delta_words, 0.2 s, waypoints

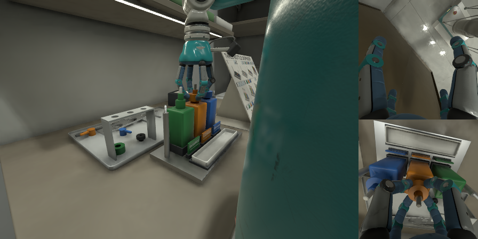R 42 73 390, 0 100 0, -95 0 -30, 30, tips 0 -22 123, 22 0 123, 0 21 123, -21 0 123. L -444 -57 -292, 0 100 0, 51 0 86, 126, tips 0 73 123, 73 0 123, 0 -73 123, -73 0 123. Base. Head -60 20. Camera 220, 0 35 94, 100 0 0

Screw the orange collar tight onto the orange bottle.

R left 1 ccw 6 open 4t500499500i503500500m500503500r497500500 L right 0 B500500500
